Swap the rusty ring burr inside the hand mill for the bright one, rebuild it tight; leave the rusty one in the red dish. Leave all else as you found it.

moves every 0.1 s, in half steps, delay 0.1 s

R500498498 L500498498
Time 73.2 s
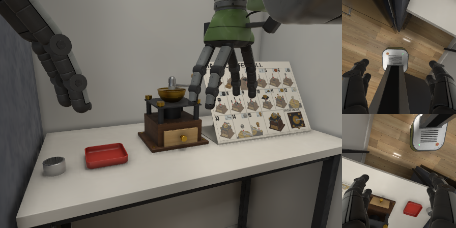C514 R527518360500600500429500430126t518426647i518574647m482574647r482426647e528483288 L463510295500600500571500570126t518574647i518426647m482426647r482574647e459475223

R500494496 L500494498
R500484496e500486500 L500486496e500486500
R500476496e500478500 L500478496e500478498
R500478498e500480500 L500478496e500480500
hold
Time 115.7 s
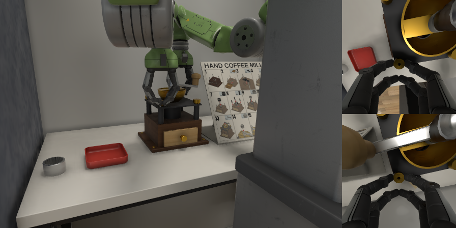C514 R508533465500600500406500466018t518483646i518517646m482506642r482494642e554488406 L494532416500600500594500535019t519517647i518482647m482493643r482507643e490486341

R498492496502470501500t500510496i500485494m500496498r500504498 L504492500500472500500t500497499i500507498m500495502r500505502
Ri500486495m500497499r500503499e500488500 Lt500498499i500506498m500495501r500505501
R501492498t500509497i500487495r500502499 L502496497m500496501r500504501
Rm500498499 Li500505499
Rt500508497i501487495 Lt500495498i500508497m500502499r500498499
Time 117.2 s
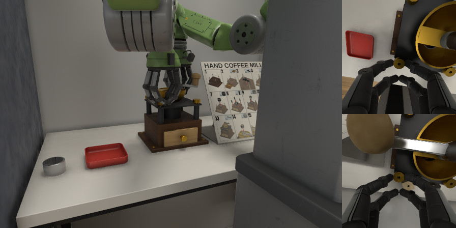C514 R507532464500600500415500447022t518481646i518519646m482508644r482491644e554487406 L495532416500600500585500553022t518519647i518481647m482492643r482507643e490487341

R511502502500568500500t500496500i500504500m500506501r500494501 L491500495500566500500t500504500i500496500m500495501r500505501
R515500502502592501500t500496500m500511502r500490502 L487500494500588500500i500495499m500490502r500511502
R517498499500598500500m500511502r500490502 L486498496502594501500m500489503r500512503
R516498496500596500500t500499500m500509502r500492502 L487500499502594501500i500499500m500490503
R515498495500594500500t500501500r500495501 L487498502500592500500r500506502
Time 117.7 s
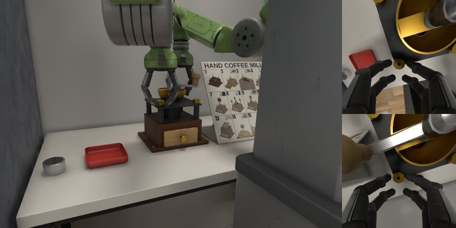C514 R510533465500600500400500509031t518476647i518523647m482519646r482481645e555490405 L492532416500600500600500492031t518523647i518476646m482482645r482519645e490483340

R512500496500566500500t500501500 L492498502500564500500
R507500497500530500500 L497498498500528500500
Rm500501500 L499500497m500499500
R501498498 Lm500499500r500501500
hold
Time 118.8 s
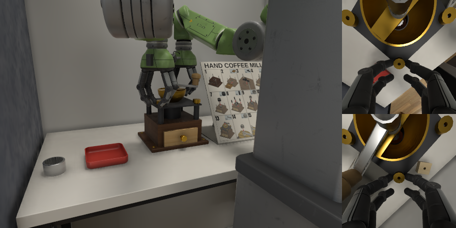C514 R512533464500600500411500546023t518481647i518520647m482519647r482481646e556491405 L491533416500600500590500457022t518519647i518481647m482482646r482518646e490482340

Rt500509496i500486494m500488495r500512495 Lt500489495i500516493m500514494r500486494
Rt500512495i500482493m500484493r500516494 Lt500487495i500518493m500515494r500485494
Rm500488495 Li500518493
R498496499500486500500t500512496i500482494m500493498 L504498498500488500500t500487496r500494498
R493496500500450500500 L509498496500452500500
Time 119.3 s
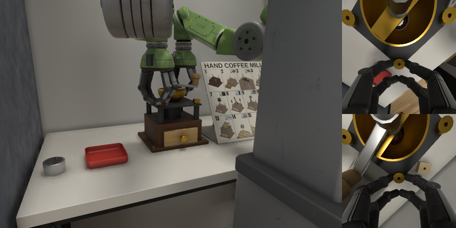C514 R511533464500600500410500543020t519482646i518518646m482506642r482494642e556491405 L491533416500600500591500460018t518517646i518483646m482494642r482506642e490482340

R489498503500418500500 L515498495500422500500
R486498501500404500500t500511496i500484494m500497499r500503499 L516500496500408500500t500488496i500517494m500504499r500496499
R485498498500402500500t500512495i500483493m500495498r500505498 L514500499500406500500t500490496i500515495m500502500r500498500
R487498494499404502500 L515498502500404500500t500492497i500512496m500499500r500501500
R490496494499418502500 L512496503500418500500t500494498i500509497m500497501r500503501
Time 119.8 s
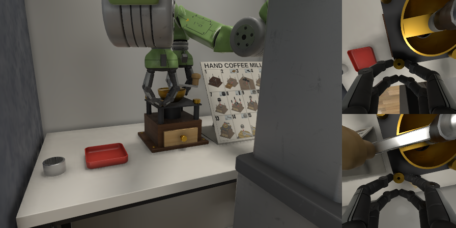C514 R508533465500600500406500466019t519482646i518517646m482506642r482493642e554488406 L494533416500600500594500535019t518517646i518482646m482493643r482507643e490486341

R493492496500452500500 L509494501500454500500t500496499i500507498m500495502r500505502
R498490496 L503492499m500495502r500505502
Lt500496498i500507498
R501492498 Li500506499m500497501r500503501
Li500507498m500499500r500501500
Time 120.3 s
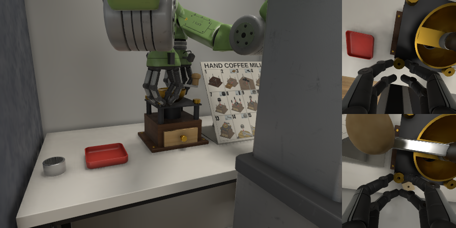C514 R507532464500600500415500447019t519482646i518517646m482506642r482493642e554487406 L495532416500600500585500553020t518517646i518481647m482487645r482512645e490486341

Lt500494498i500511497m500503499r500497499
Lt500490496i500517493m500509496r500491496
Lt500488495i500520492m500512495r500488495
Lt500487495
Lt500488496i500517494m500505499r500495499
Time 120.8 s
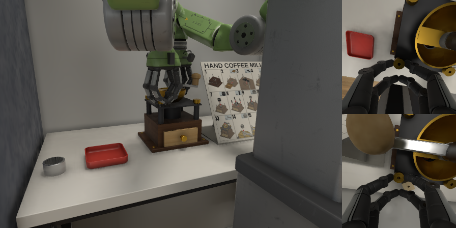C514 R507532464500600500415500447019t519482646i518517646m482506642r482493642e554487406 L495532416500600500585500553018t518517646i518483646m482494642r482506642e490486341

Rt500508498i500490497m500497499r500503499 Lt501490497i500515495m500502500r500498500
R500496500t500501500i500498500m500499500r500501500 Lt501491497i500513495m500501500r500499500
R501498498t500499500i500501500m500501500r500499500 Lt500493498i500511497m500498501r500502501
R501502498t500499500m500502500r500498500 Lt500495498i500508497m500496501r500504501
R504506498500514500500t500498499i500501499m500502500r500498500 Lt500496499i500507498m500495502r500505502
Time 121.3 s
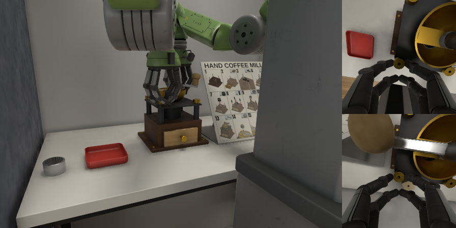C514 R507532464500600500415500447023t519481647i518519647m482507642r482492642e554487406 L495532416500600500585500553019t518517647i518482647m482492644r482508644e490486341

R509504501500550500500t500498499i500502499m500503500r500497500 Li500506499m500495502r500505502
R513502501500580500500t500496499i500504499m500504500r500496500 Lt500497499i500505498m500496501r500504501
R515498502500594500500t500498500i500503500m500503500r500497500 Li500505499m500497501r500503501
R515498498500596500500m500509502r500493502 Li500504498m500497500
R516498496500598500500m500510503r500491503 Li500505498m500499500
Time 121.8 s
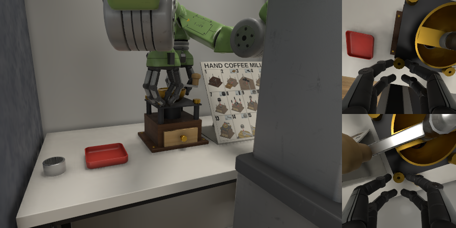C514 R510532465500600500400500509030t519477646i518523646m482512643r482487643e555490406 L495532416500600500585500553020t519518647i518482647m482486646r482514646e490486341

R513500494500582500500m500509503r500491503 Lt500496499i500506498m500501500
R508500495500548500500m500506502r500494502 Lt500494498i500509497m500504499r500496499
Rm500504501r500496501 Lt500492497i500512496m500507497r500494497
Rt499499501r500498501 Lt500493498i500510497m500504499r500496498
Lt500494498i500509498m500501500r500499500
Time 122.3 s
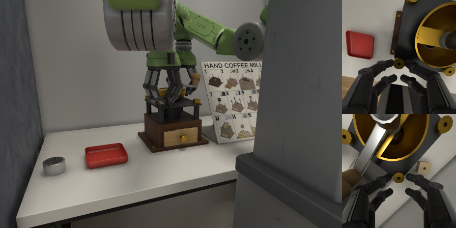C514 R511533464500600500411500546030t519477646i518523646m482522646r482477646e556491405 L495532416500600500585500553019t519517647i518482647m482491644r482509644e490486341

Rt500503500i500497500m500497500r500503500 Lt500495498i500507498m500497501r500503501
Rt500505500i500496501m500496501r500505500 Lt500496498i500506498m500496501r500503501
Rt500505500r500505500 Lt500497499r500503501
Rt500504500i500496500m500496500r500504500 Lt500496499
R501498498t500503499i500495499m500495499r500504499 Lt500493498i500510497m500503499r500497499
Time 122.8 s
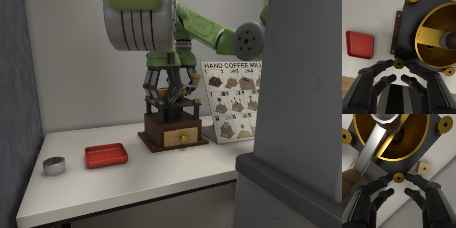C514 R511533464500600500411500545023t518481647i518520647m482519647r482482646e556491405 L495532416500600500585500553020t519518647i518482647m482487645r482513645e490486341

Rt500507497i500490496m500490496r500509496 Lt500491497i500513496m500506498r500494498
R498498499500486500500t500509497i500487495m500489496r500511496 Li500512496r500495498
R493498500500450500500t500509497m500492496 Lt500493498i500510497m500501500r500499500
R489498503500420500500t500510497i500486495m500494498r500507498 Lt500495498i500508497m500497501r500503501
R486498501500406500500t500511496i500484494m500495498r500505498 Lt500496499i500506498m500495502r500504502
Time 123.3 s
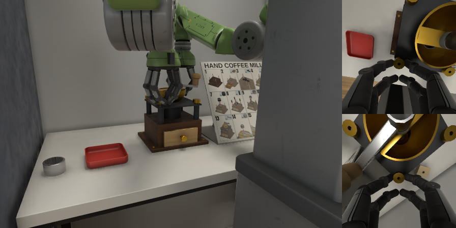C514 R510533465500600500401500516019t518483646i518518646m482507642r482493643e555490406 L495532416500600500585500553019t519517647i518482647m482491644r482509644e490486341

R486498496499404502500t500512496i500483494m500494498r500506498 Lr500504502
R487498494499402502500 Lt500496499i500505499m500497501r500504501
R490496494502416501500t500511496i500485495m500496499r500504499 Lt500496499m500497501
R494492494502452501500t500509497i500488496m500499500r500501500 Lt500497499i500504499
R499492497t500507498i500491497m500502501r500498501
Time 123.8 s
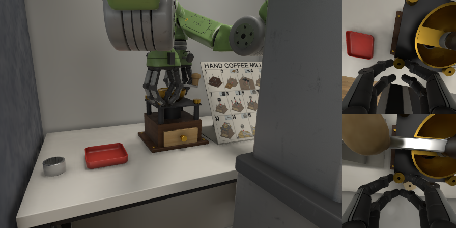C514 R507532464500600500415500447019t518483647i518518646m482507643r482494643e554488406 L495532416500600500585500553020t519517647i518481647m482486646r482514645e490486341

R501494498t500504499i500494499m500505502r500495502 Lr500501500
Ri500495499m500505502r500494502
Rt500504499m500505502e497488501 Lm500499500
Rt500503499i500496499r500496501
Rm500503501
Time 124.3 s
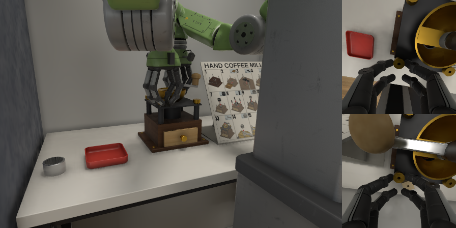C514 R507532464500600500415500447021t518482647i518519647m482513645r482487645e554487406 L495532416500600500585500553020t519518647i518481647m482485646r482515646e490486341

hold
Li500505498m500501500
Ri500495498m500500499 Lt500496499r500499500
R501494498500498500500t500504498i500494497m500498499r500502499 L501496498500498500500i501506498
R501486498500496500500i500494498 L501488498500492500500m500501500
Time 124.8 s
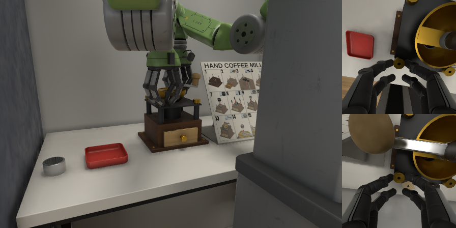C514 R507531464500600500416500446021t518482647i518519647m482514645r482486645e554487406 L495531416500600500585500553020t519518647i518482647m482485646r482514646e490486341

R500472496500488500500 L497480498502484501500i501505499
R504452493500478500500t500506498i500492498m500497499r500503499 L484478500502470501500t500497499r500501500
R507432488500464500500i500491497m500497499r500503499 L468482499500454500500m500499500
R513412482500452500500t500507498i500490497m500496499r500504499 L450490502500438500500i501505499
R516404465501438498500t500508498i500488496m500496499r500504499 L435504507500422500500i501504499
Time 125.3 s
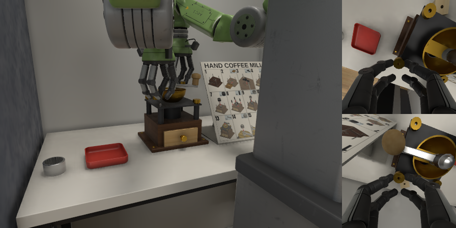C514 R508518462499600500431500428020t518483646i518518647m482510644r482490644e554480405 L489527417500600500563500577020t519518647i518481647m482485646r482515646e490486342

R523414432499428497500t500509497i500486495m500495498r500505498 L431524514499410502500i501504499
R524442400498422499500i500487496m500497499r500503499 L433538522499402502500i501504498
R522482375498418499500t500507497i500490497m500501500r500499500e554464411 L438550528499398502500i501504498
R518520368498418499500t500506498i500491497m500502501r500498501e559500412 L444560534502398501500i501504499e491522523
R513552372499418497500t500504499i500493498m500504502r500496502 L449566537501400503500i501504499
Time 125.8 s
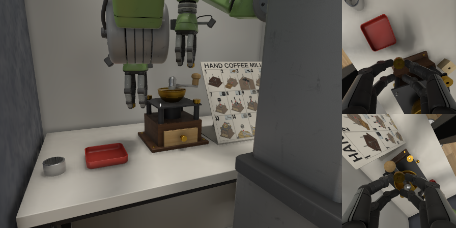C514 R513507438499600501492501400019t518483647i518518647m482508643r482492643e566471387 L472538423501600499483501599020t519518647i518481647m482485646r482515646e487492350

R509576386499418497500i500494499m500504502r500495502 L453570539501400503500i501505499
R506598403497418498500t500503499i500496499m500504502 L454574540502398501500i501505499
R503610418497420498500m500504501r500496501 L458576538503402502500i501505499
R503614427498420499500i500496499 L464572532503414502500i501504499
R503614429499420502500t500502499i500497499 L471564524503428502500i501504499
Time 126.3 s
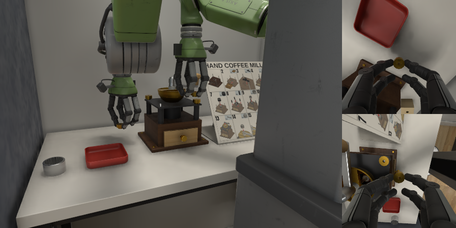C514 R514532414501600500559500419021t518482647i518519647m482514646r482487645e578483374 L460557433500600499414501551020t519517647i518481647m482485646r482515646e482497359

R504614432499422502500 L482554515502444501500i501504499
R506610436499426502500t500504499i500494498m500499500r500501500 L491540506502460501500i501504499
R506602445499436502500t500507498i500490496m500495498r500505498 L499528502502478501500
R506590456499448502500t500509497i500487495m500491497r500508497 L500518500
R503572472499462502500t500508497i499489496m500494498r500505498 L500510500i501504498
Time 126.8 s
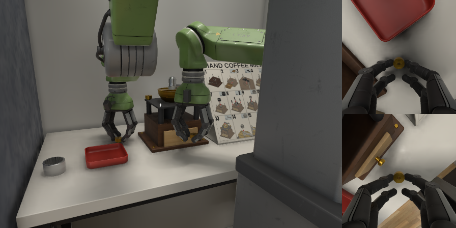C514 R515558400501600500595499467019t518483647i518518646m482510644r482490644e586491371 L458567435500600500403500522020t519517647i518481648m482485646r482515646e481498362

R503554483499476502500t500507498i499491498m500499500r500501500 Li501504498
R501534491t501505498i499493498m500503501r500498501 L501502498i501504499
R502520497i499494499m500504502r500496502 Li501505499
R501510498t500503499i499494498m500504501 Li501506499m500501500r500499500
R501506498i499495498m500504501r500496501 Lt500496499i501506498
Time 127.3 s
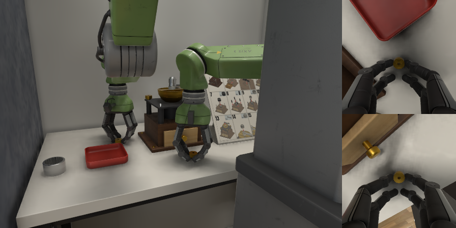C514 R516567398500600499597499478020t519483647i518519647m482511645r482489645e586493371 L457568435500600500403500523020t519517647i518481647m482485646r482515646e481498362

R500502500502500501500 Lt500497499i501506498
Rt500503499i499496499 Li501505499
Ri499494499 Li501504499m500499500r500501500
Rt500505498i499493498m500498499r500502499 Li501504499
Rt500503499i500495499m500499500r500501500 Lt500498499i501503499
Rt500501500i500499500 Lt500499500i500501500m500501500r500499500
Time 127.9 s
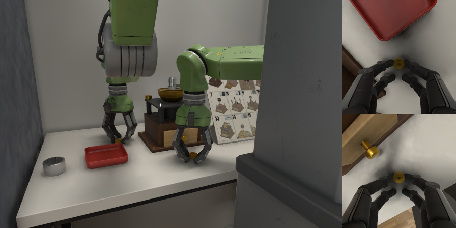C514 R516568398500600500597500478020t518483647i518519647m482513645r482487645e587493371 L457568435500600500403500523020t519518647i518481647m482485646r482515646e481498362

Rt500499500i500501500m500502500r500498500 Lt500501500i500499500m500499500r500501500
Rt500498500i500502500m500503500r500497500 Lt500502500i500498500
Rt500497499i500502499m500504500r500496500 Lt500502500i500498500m500497500r500503500
Rt500497500i500503500m500504501r500496501 Lt500503500i500497500m500497500r500503500
Rt500495500i500505500m500508501r500493501 Lt500506500i500493500m500493501r500507501
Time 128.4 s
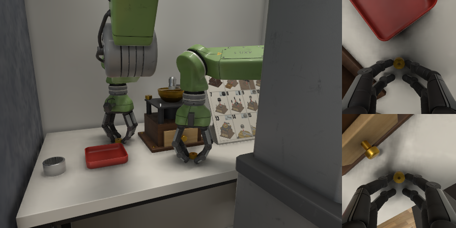C514 R516568398500600500597500478025t518480646i518521647m482516645r482484645e587493371 L457568435500600500403500523024t519520647i518480647m482483646r482516646e481498362

Ri500503500r500493501 Lr500507501
Rm500506501r500494501 Lt500502499i500494499m500495500
Rm500503500 Lm500497500
R501496498 L501496498i500501499
R501490498m500501500r500499500 L501490498r500501500
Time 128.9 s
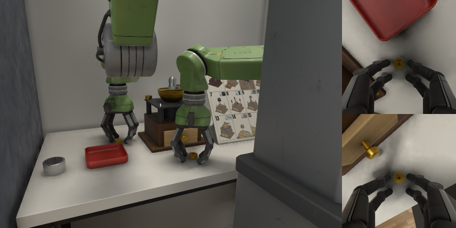C514 R516568398500600500597500478033t518475647i518524647m482524647r482477647e587493371 L458568435500600500403500523036t519524646i518473646m482476646r482523646e481498362

R501482498 L501482498i500503500
R501472498r500499500 L501472498
R501472498 L501468498
R501482498
R501494498 L501494498
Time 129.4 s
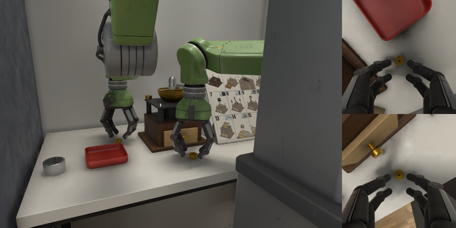C514 R515562398500600500597500478033t518475647i518524647m482524647r482476647e587492370 L458562435500600500403500523033t519524646i518475646m482476646r482524646e481497361

hold
hold
R505492503500492500500t500505500i500495500m500496500r500505500 L501490503500490500500t500496500i500504500m500504500r500496500
R506484509500480500500i500494500m500495500 L502478508500480500500m500505500r500495500
R512472519500466500500t500505500i500494500m500495500r500505500 L505460519502466501500t500496500i500504500m500505500
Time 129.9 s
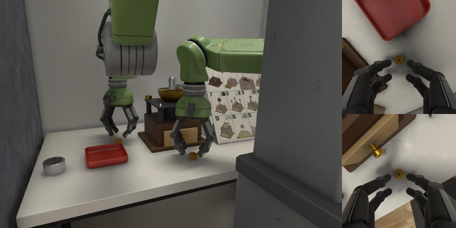C514 R516561399500600500598500481028t518478647i518522647m482522647r482478647e587491370 L458561435500600500402500518029t519522646i518477646m482478647r482522646e481497362

R516460528500450500500t500505500i500494500m500495500r500505500 L505446526500452500500t500496500i500504500m500505500r500495500
R525444539500434500500t500505500i500494500m500495500r500505500 L508430540500432500500t500496500i500504500m500505500r500495500e493486542
R535434547500420500500t500505500i500494500m500495500r500505500e504460490 L511418551500416500500t500496500i500504500m500505500r500495500e496490530
R545426553500408500500t500505500i500494500m500495500r500505500e502460489 L522414563500406500500t500496500i500504500m500505500r500495500e495468565
R545420556501404498500t500505500i500494500m500495500r500505500e496474491 L532418566498402499500t500496500i500504500m500505500r500495500e499454570
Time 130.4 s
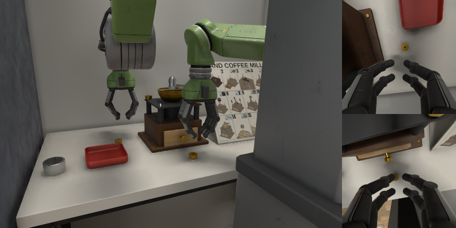C514 R522548408499600499594501535011t518486647i518513647m482515647r482485647e588484368 L459545445499600501407500463017t519516646i518483646m482485647r482515647e480493373

R538422553501410498500t500505500i500494500m500495500r500505500e487480499 L549430558498408499500t500496500i500504500m500505500r500495500e508460564
R525430551501422498500t500505500i500494500m500495500r500505500 L557444544500420500500t500496500i500504500m500505500r500495500
R511454540501440498500t500505500i500495500m500495500r500505500 L552468530500438500500t500496500i500504500m500505500r500495500
R501478529501456498500t500504500m500495500r500505500 L541490518500454500500t500496500i500504500m500505500r500495500
R498500515501472498500t500503499i500494498m500496499r500504499e487506511 L522508506501472498500t500496500i500504500m500505500r500495500e506498506
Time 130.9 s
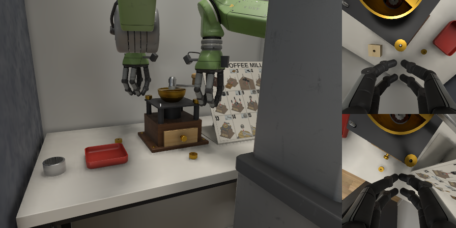C514 R529533421500600499551501586000t518493647i518507648m482508647r482492647e585479369 L472532458499600499453499412005t519509646i518489646m482492647r482508647e483486384

R500508504501486498500t500505497i500492496m500494497r500506497e494512506 L507512500501486498500t500496500i500504500e504504498
R501508498r500506497e499510502 Lt500496500i500504500e499506497
Rt500505498m500495498 Lt500499500i500501500
L499500497t500494497i500509496m500512495r500488495
L501500498t500496498i500506497m500508496r500492496
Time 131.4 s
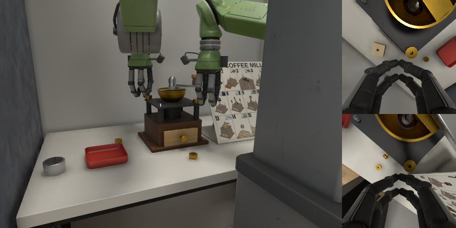C514 R529534422500600500543500590000t518493647i518505647m482506646r482494646e584480370 L473533458500600500461500408000t519506647i518492647m482494648r482507648e483487384

Ri500494497 Lt500496498i500507497m500509496r500491496
Rt500504498 Lt500497499i500505498m500507497r500493497
Rr500505498
hold
Lm500506497r500494497
hold
Rt500503498i500494497 L499498497t500497498
Rr500504498 L498498496i500504498
Ri500495497m500496498
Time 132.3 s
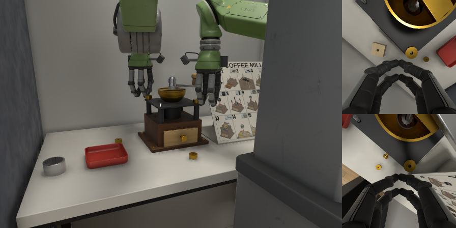C514 R529534422500600500543500590000t518493646i518506647m482506646r482494646e584480370 L473534458500600500461500408000t519505646i518493646m482494647r482506647e483487384

Ri500495498 Lt500498499m500505497
Lr500495497
Ri500495498
R492500498t500503499i500495498 L508498498
R476500497 L523498497
R478498513 L519500484
R502498539 L497500458
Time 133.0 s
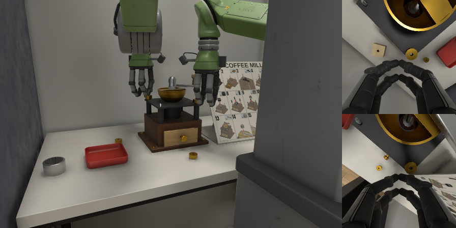C514 R526534422501600500543500590000t518493646i518505646m482506646r482494646e582481372 L476533458500600500461500408000t519506646i518493646m482494646r482506646e484488383

R522498560t500503498i500498499 L478500440
R527498575i500503500 L473506429t501500499i500511495m500509495r500491495
R526498558i500510504 L478508447t502496497i500525487m500521488r500479488
R519500523 L484512488t501485491i500540477m500530480r500469480
R505502473t501512495i500501500m500492496r500509496 L495504539i500532480m500530480
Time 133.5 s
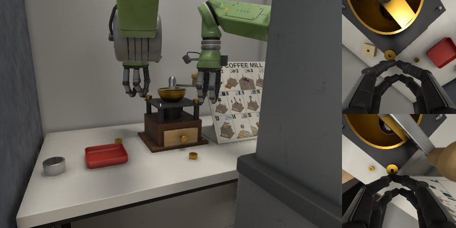C514 R531533433500600499542500591000t517488648i518499643m482506646r482494646e580480374 L470533446500600501462501408000t518501643i518491646m482495645r482505645e483492374

R484500434t501505497i500502501m500496498r500504498 L515500570i500531481m500530481
R469498432i500502501 L534496563r500470481
R464498459t500504498m500497498r500503498 L540494531502500501500i500532481m500531481
R478498501499500502500 L525496490r500469481
R502498534m500497499 L497498458t500487492i500528484m500527484r500473484
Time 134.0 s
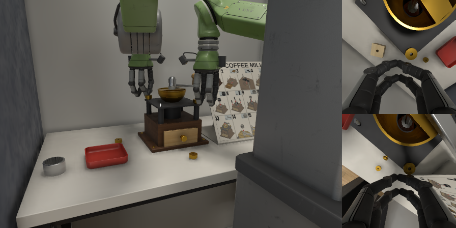C514 R526534422501600500543500590000t518491646i518504645m482506646r482494646e582481372 L476534458500600499461499408000t519501644i518492646m482495646r482505645e484488383

R522500556t500499500i500506503m500500501r500500501 L478500440t500494496i500518490m500518490r500482490
R527500571i500510504 L472504431t500503501i500510496m500508496r500492496
R528500554t500503499 L478506447t502500499i500521490m500517491r500483491
R523498524t500506498m500498500r500502500 L485508491t501492495i500531482m500528482r500472482
R506504475t501505496i500507503m500495497r500505497 L494504544t500487492i500530481m500530480r500470480
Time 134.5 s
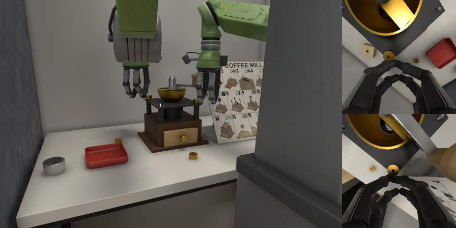C514 R531533432499600499542501591003t518483648i518502644m482507647r482493647e580480374 L470533445500600501462501408000t518500642i518492646m482495646r482505646e483492373

R484502438t501512493i500486492m500483490r500517490 L513502574t500487493m500530480r500470480
R467500435t500518490i500474484m500473483r500528483 L533498565m500530481
R463498461t500518490i500475483m500471481r500529481 L540494531i500532480m500531481r500470481
R478498498t500517492i500477485m500471482 L526496488r500469481
R503498533 L498496457t500493497i500524486m500523487r500477487
